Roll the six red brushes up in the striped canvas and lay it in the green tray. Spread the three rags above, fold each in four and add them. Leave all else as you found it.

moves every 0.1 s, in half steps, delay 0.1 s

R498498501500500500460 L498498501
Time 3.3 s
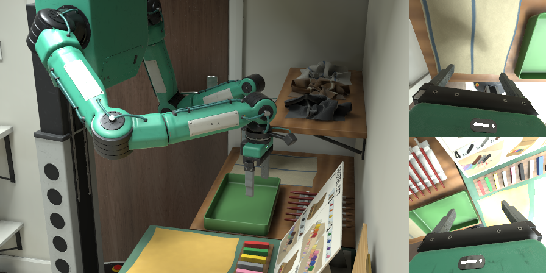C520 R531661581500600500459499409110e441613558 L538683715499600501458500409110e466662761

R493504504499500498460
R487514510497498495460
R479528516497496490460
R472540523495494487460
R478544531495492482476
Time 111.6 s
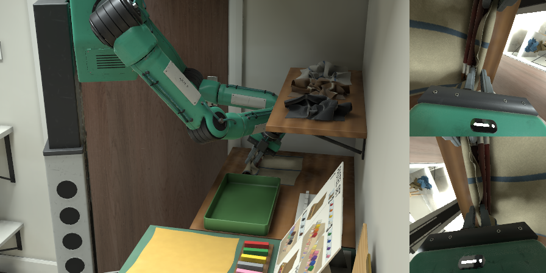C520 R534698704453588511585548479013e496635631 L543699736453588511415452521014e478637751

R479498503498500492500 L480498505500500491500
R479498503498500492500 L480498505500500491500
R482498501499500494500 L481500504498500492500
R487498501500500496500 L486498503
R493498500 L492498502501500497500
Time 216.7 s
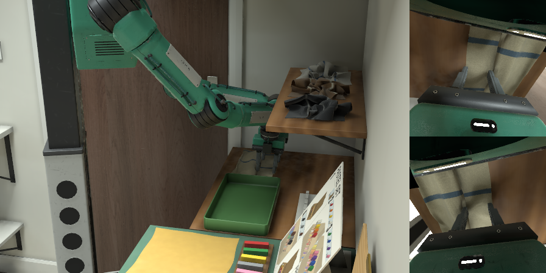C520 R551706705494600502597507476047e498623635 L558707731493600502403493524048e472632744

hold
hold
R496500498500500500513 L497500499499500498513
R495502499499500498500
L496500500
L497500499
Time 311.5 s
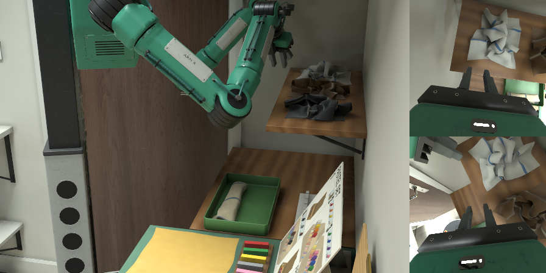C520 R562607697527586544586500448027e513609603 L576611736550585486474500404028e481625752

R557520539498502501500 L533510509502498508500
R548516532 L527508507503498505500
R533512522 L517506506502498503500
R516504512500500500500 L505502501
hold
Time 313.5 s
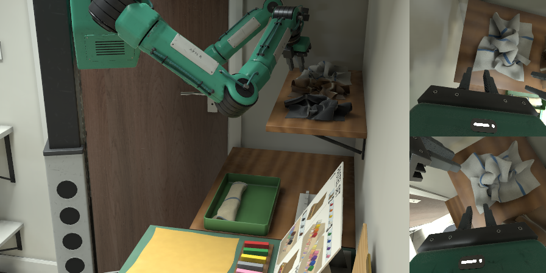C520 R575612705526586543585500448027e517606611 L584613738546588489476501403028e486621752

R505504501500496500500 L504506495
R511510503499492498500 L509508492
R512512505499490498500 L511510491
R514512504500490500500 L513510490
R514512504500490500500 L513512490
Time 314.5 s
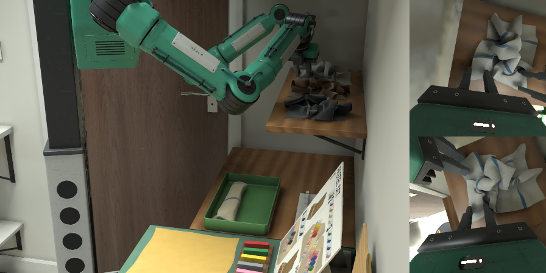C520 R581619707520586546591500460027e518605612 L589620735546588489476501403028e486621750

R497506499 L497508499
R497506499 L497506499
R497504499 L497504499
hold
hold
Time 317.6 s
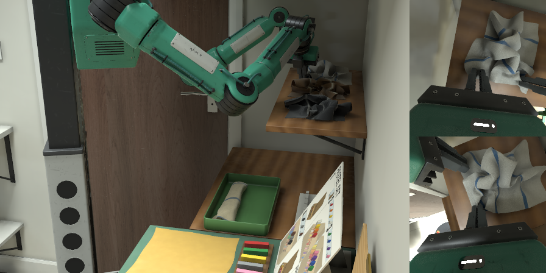C520 R581620707520586546591500460002e517605612 L589621734546588489476500403009e485622750

hold
L498504501500500500497
hold
L498504501500500500497
L498504501501500502497
L498504501501500502497
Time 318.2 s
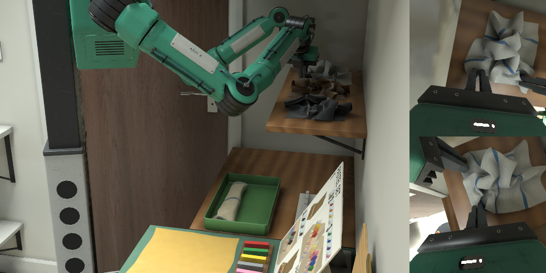C520 R581620707521586546591500460002e517605612 L589621734546588489476501403009e485622750

L498504501500500500497
L498504501500500500497
L498504501500500500497
R498498501 L497500499501500502497
R496490500 L496492500500500500500
R493482500500502500500 L496484500500500500497
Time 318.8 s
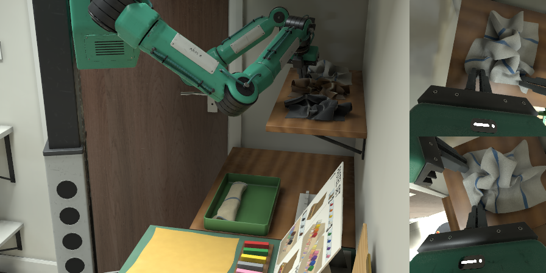C520 R581620707520586546591500460002e517605612 L589621734546588489476501403009e486622750

R493476500 L493476500499500498497
R493474500 L491476500499500498497
R493474500500502500500 L491476500
R493480500 L496480500
hold
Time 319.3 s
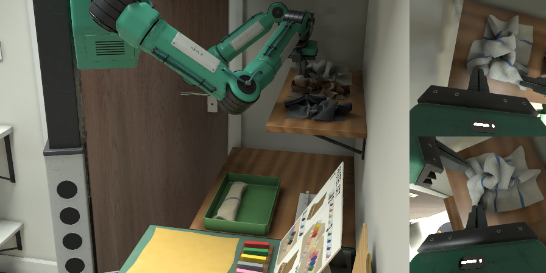C520 R580615707521586546591500458002e518604612 L588616735547588489476500403002e487621750

R497496499 L497496499
hold
hold
hold
hold
L497498499
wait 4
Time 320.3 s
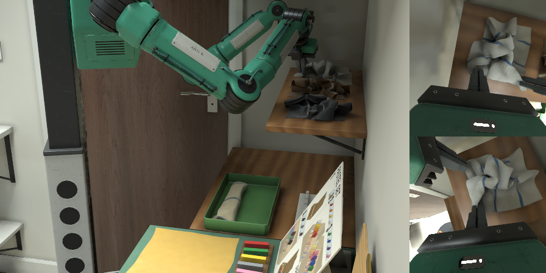C520 R579614707521586546591500458002e518604612 L588616734547588489476500403002e487621750

hold
L496498500
hold
R497494499 L496494500499500498500
R495484499502504499500 L495484499500500496500
R490472499503508498500 L491470500499498494500
R487460498505510497500 L487456501498498492500
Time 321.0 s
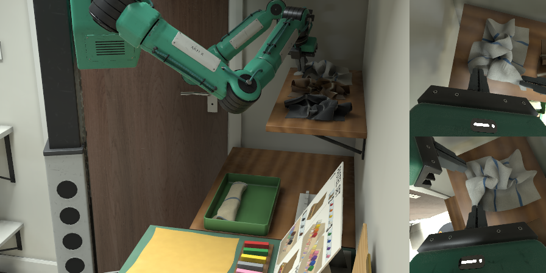C520 R579611707523586546590500455002e518604612 L587613734549586489476501403002e487621750

R486450496504512495500 L485446502496498489500
R485446497505512497500 L487444501498498488500
R485446497507512496500 L485446502498498488500
R485448497507514496500 L485446502498498488500
R482450497507514496500 L483446503498496488500
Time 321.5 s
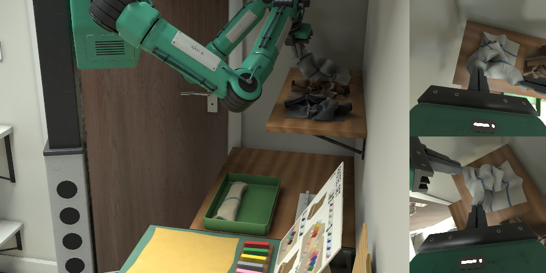C520 R576598706531582548584500446002e519602612 L584599735558580487478500402002e487620750

R479448496508516493500 L480446502498496488500
R476448495509518492500 L476448502498496488500
R474450494508522491500 L474450503497498486500
R472452495510522490500 L474452503497496486500
R472452495512524489500 L472454504497496483500
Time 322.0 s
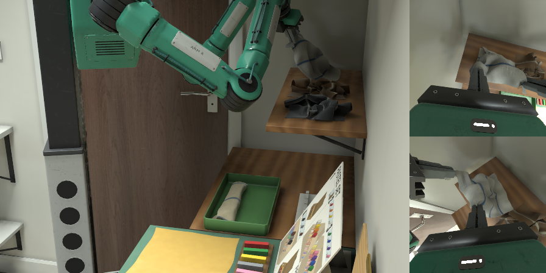C520 R570585705545576547573499432002e519602612 L578586736568572487482500402002e487620750

R469456495512524489500 L471456505497496483500e492508493
R466466492512524489500 L469466506497496483500
R462478490510524490500 L465476506498496488500
R457492490506522494500 L460492507499494494500
R453506490501520497500 L457508506
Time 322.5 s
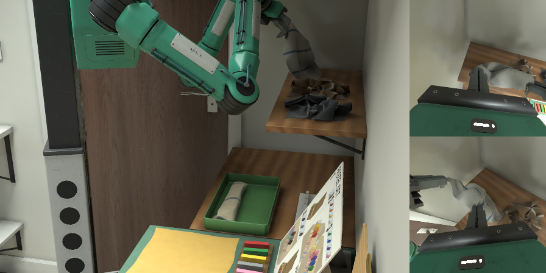C520 R561578703561566543557501418002e517606614 L570578737577563489486500401002e483624750

R455522489498518501500 L458522508501496502500
R457532490498516501500 L461530508501494502500
R463538491498514501500 L466538505499494503500
R467544494499512503500 L470544503500496504500
R472548495499508505500 L474546503502498508500
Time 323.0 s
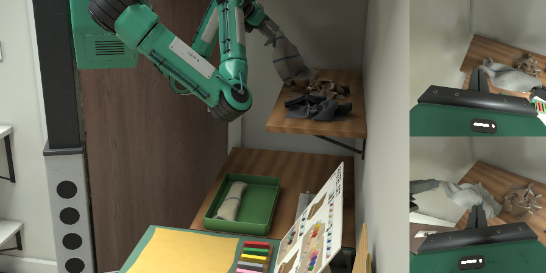C520 R551587700566567533545500410002e512612614 L561587739576565492490500401002e473631750

R476550495497506506500 L479550503501498511500
R482552497495506507500 L483552503501498511500
R486552496496504509500 L487554501501498511500
R485554497498504508500 L487552501501498511500
R485554497497504506500 L487552501500496509500
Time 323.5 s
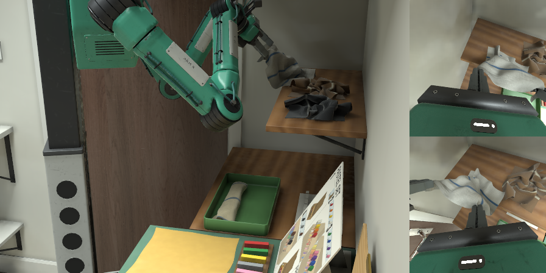C520 R547601700563573528540500409002e505619613 L557601740569572494491501400002e464635751

R485552497497504506500 L485552502500496509500
R486548496497504506500 L488548502500498509500
R487538498499502505500 L489538501500500507500
R492526498498502504500 L493526500500500504500
L496510500
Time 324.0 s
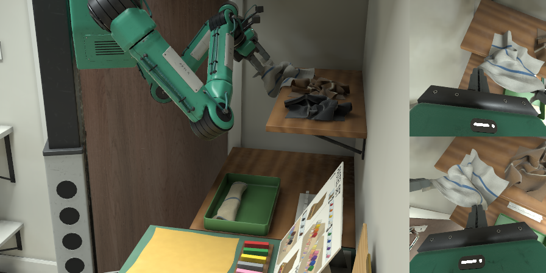C520 R544612699560576524538500407002e500623611 L554612740564576496493500400002e457639751

R497500499
hold
L497498499
R497498499
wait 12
R488506500 L489506501
R479516500501500502500 L480514505499500503500
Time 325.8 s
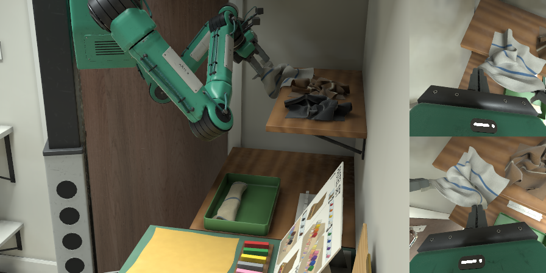C520 R543613699560576524538500407002e499624611 L554613740564576496493500400002e456639751

R466526501499500503500e486512492 L468524509
R457532501499500503500 L462532510500500504500
R454536501499500503500 L458538510
R456538500499500505500 L458538510502498503500
R459540501 L460538511500498504500
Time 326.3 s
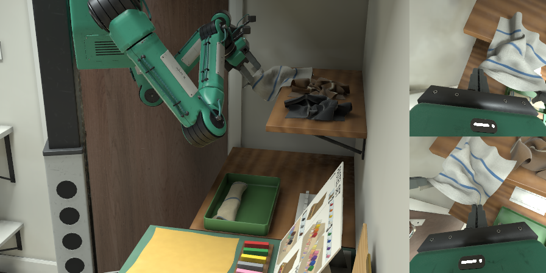C520 R533622700557578524538500407002e493628609 L544622743562578496493500400002e444643753

R459540501498500504500 L462538510500500504500
R460540502 L462540510500500504500e447510500
R460540502498500504500 L462540510e446508499
R468532500 L470532508501500502500
R477524500499502503500 L478522506501500502500
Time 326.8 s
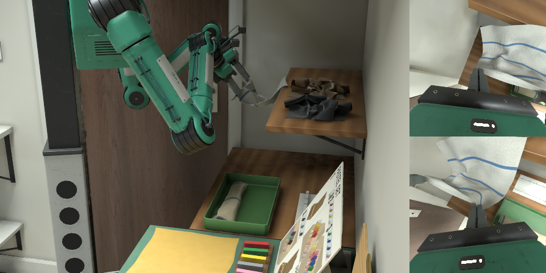C520 R524632700555580523538500408002e486633607 L535632746559580496493500400002e430645754

R487512498 L489512504
hold
hold
R498498497500500500500
hold
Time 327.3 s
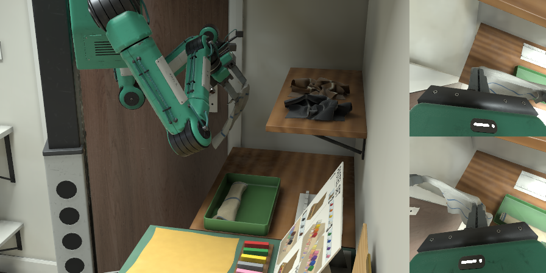C520 R522634701555581523538500407002e485633607 L534634746559581496493500400002e428645754

hold
hold
hold
hold
hold
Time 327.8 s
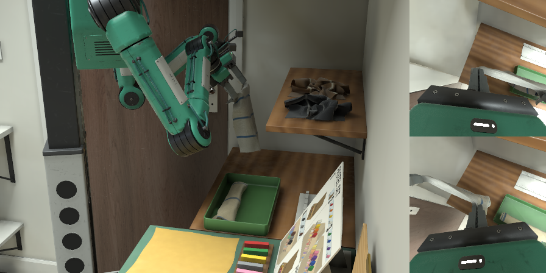C520 R522634701554581523538500407002e485633607 L534634746559581496493500400002e428645754

hold
hold
hold
hold
hold
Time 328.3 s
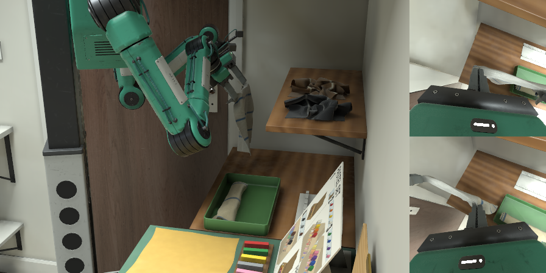C520 R522634701554581523538500407002e485633607 L534634746559581496493500400002e428645754

hold
hold
hold
hold
hold
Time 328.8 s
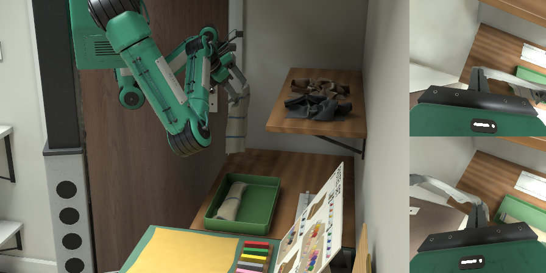C520 R522634701554581523538500407002e485633607 L534634746559581496493500400002e428645754

hold
hold
hold
hold
hold
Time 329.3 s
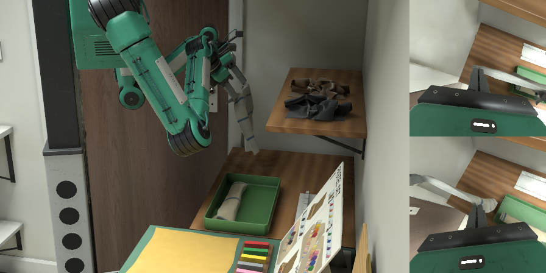C520 R522634701554581523538500407002e485633607 L534634746559581496493500400002e428645754

hold
hold
hold
hold
hold
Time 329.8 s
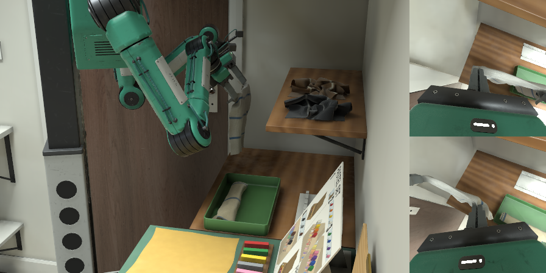C520 R522634701554581523538500407002e485633607 L534634746559581496493500400002e428645754

hold
hold
hold
hold
hold
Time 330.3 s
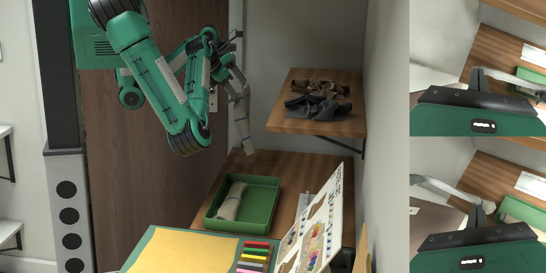C520 R522634701554581523538500407002e485633607 L534634746559581496493500400002e428645754

hold
hold
hold
hold
hold
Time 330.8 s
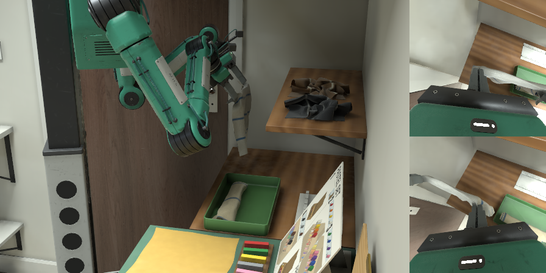C520 R522634701554581523538500407002e485633607 L534634746559581496493500400002e428645754

hold
hold
hold
hold
hold
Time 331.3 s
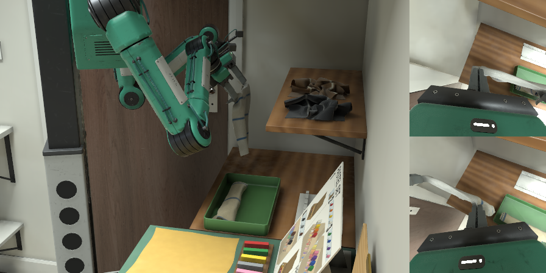C520 R522634701554581523538500407002e485633607 L534634746559581496493500400002e428645754

hold
hold
hold
hold
hold
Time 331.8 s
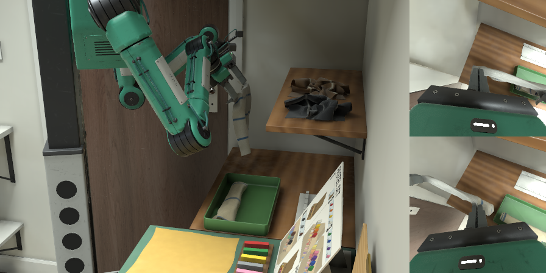C520 R522634701554581523538500407002e485633607 L534634746559581496493500400002e428645754

hold
hold
hold
hold
hold
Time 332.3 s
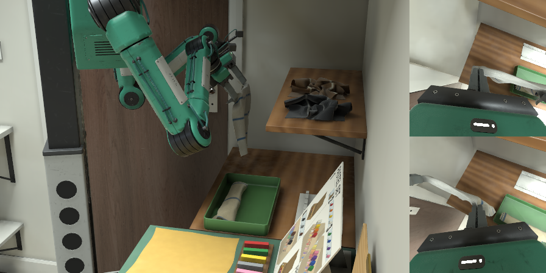C520 R522634701554581523538500407002e485633607 L534634746559581496493500400002e428645754

hold
hold
hold
hold
hold
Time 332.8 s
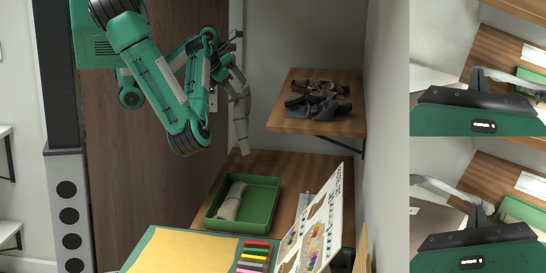C520 R522634701554581523538500407002e485633607 L534634746559581496493500400002e428645754

hold
hold
hold
hold
hold
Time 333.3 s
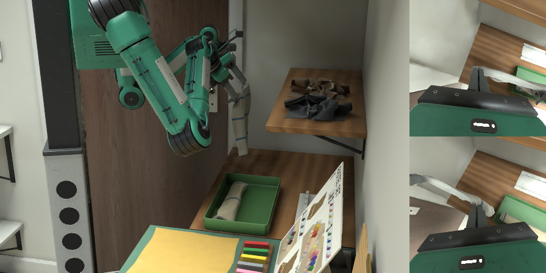C520 R522634701554581523538500407002e485633607 L534634746559581496493500400002e428645754

hold
hold
hold
hold
hold
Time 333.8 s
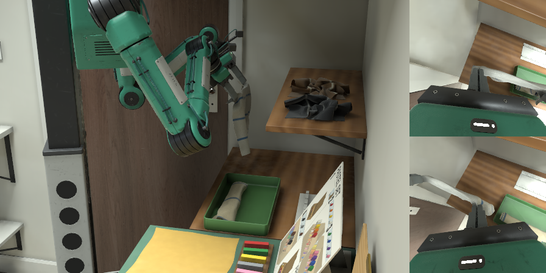C520 R522634701554581523538500407002e485633607 L534634746559581496493500400002e428645754

hold
hold
hold
hold
hold
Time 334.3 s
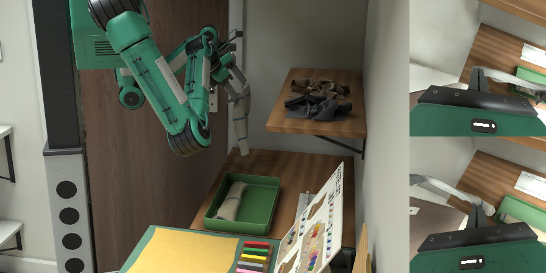C520 R522634701554581523538500407002e485633607 L534634746559581496493500400002e428645754

hold
hold
hold
hold
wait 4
R495500499498502501500 L497502502501498502500
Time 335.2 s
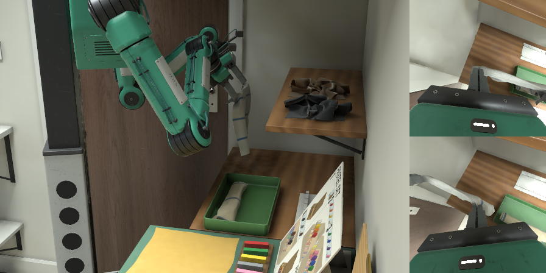C520 R522634701554581523538500407002e485633607 L534634746559581496493500400002e428645754

R491506500 L490506503
R485512502498504504500 L487512505502498503500
R483516503499506505500 L482516505500500504500
R481518504499508505500 L482518505501500506500
R483518503497508506500 L482520505501498506500
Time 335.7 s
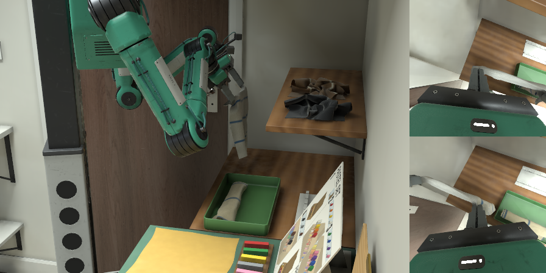C520 R519638702552583520534501406002e482635609 L530638747556583496493500400002e424645755

R485520502497506506500 L484522504501498506500
R488522500498506504500e495502503 L489524504
R492524498499506503500 L494524501502500503500
R498524497499504503500 L498524501
R502524496499504503500 L504524500501498502500
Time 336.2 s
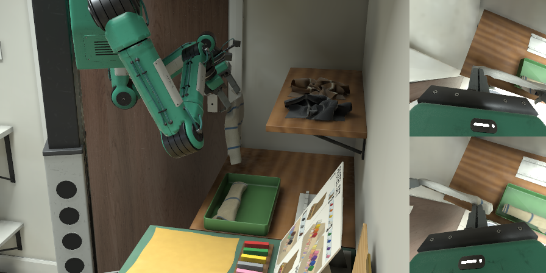C520 R517644702550585516530500405002e479636610 L528645747552585496493500400002e420645755

R509526495498506501500 L508524498
R512526493 L514526497
R518526492500504500500 L519526496
R525528491501506497500 L527528494501498497500
R528530489501506497500 L530528492
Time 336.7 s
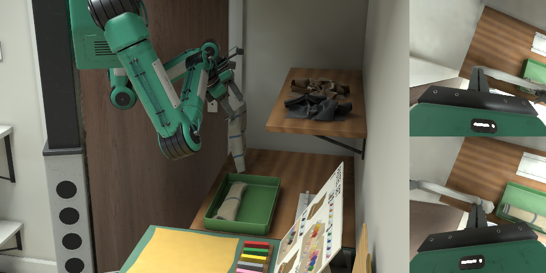C520 R521651701551585514526500404002e478637608 L532652747552585497494500400002e420645754

R530530488500506496500 L532528491500498496500
R532530487500506496500 L533528493500498496500
R532530488501506495500 L533530493501498495500
R532528488502506496500e506496487 L533528493501498495500
R534528487501506497500 L535528494501498495500
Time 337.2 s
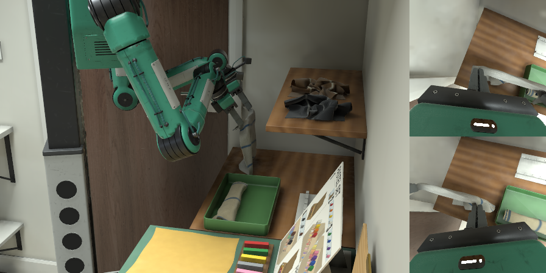C520 R529660699554583513522500402002e478637605 L540661744555584497494500400002e423646751

R538530485500506496500 L539528492500498496500
R539532484500506496500 L541530491500498496500
R541532483501506495500 L542530490500498493500
R542530485500506493500 L543530491500498493500
R542530485499506494500 L543528491500498493500
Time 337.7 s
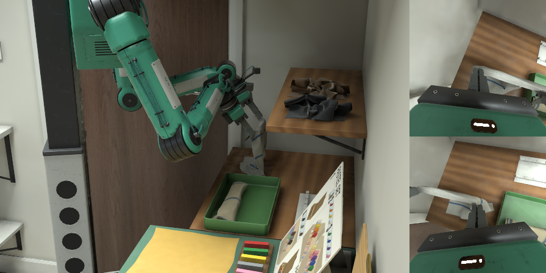C520 R540669697558581511518500402002e478636603 L551670742559581497495500400002e429646749

R542530485500506496500 L542528492501498495500
R544530484501508495500 L543530491501496495500
R543530482501508495500e512494500 L543530491500496493500
R543532482500506496500 L543530491500498493500
R541530483499506494500 L544528493501498495500
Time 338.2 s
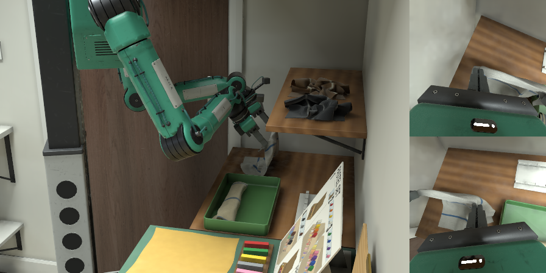C520 R551677694562578509514501401002e480635603 L562678739563578497496500400002e435645746

R542532485499508494500 L544528493501498495500
R543530482500508496500 L544528493501498495500
R543530482500508496500 L544528493501498495500
R543528482500506496500 L546526492501498495500
R544528484500506496500 L546526492501498495500
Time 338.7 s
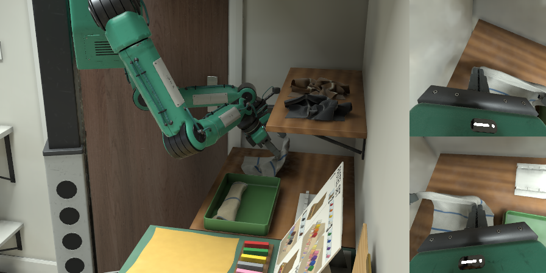C520 R562686691566575506509500400002e482635606 L573687736565576498496500400002e445643743

R546528483500508496500e518492515 L546526492501498495500
R543530482500508496500 L544528493501498495500
R543530482500508496500 L544528493500500496500
R543526482500508496500 L544524493500500496500
R539522484 L541522495501498495500
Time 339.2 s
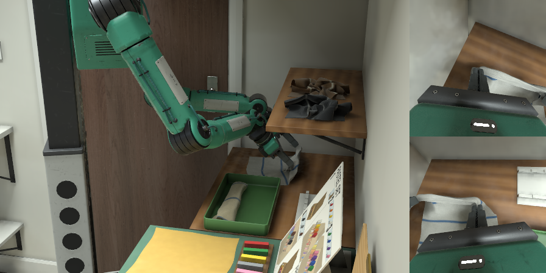C520 R574694688569572503504501400002e485633611 L585695733568573497496500400002e456640741

R535520485498506497500 L536518495
R531518485 L532514496501498497500
R529516486499504498500 L533512497501498497500
R524512486499504498500 L525510500501498497500
R516508488 L519504501
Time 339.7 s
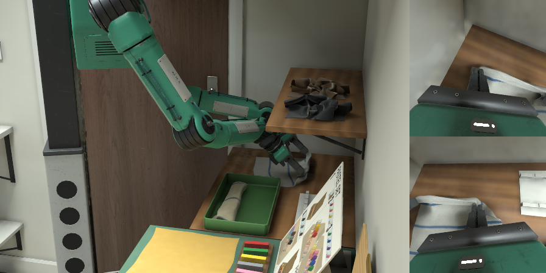C520 R582699686570571501502500400002e488632615 L593700731570571497496500400002e465636739

R508502491 L510500501
hold
hold
L501496506
hold
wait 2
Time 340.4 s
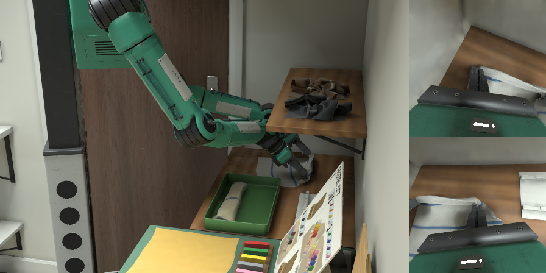C520 R583700686571571501501500400002e489632616 L594701731570571497496500400002e466635739

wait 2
R495488496501502497500 L497486506502498496500
R494476497500502493500 L493474508500498493500
R488462500500502491500e499500487 L489460509501498490500
R486450503499504489500 L487448510500498488500
R486446503499504487500 L484444509499498487500
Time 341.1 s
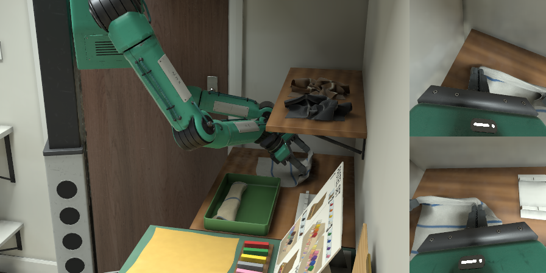C520 R581694687574567502501501400002e488632613 L592695731574568497496500400002e460638740

R486448503499502487500 L484444509501498486500
R486446503499502487500 L486444508501498486500
R485444502499502487500 L486444508501498486500
R483444503498502485500e497502486 L483444507500500484500
R483444503499500482500 L483442507499500482500
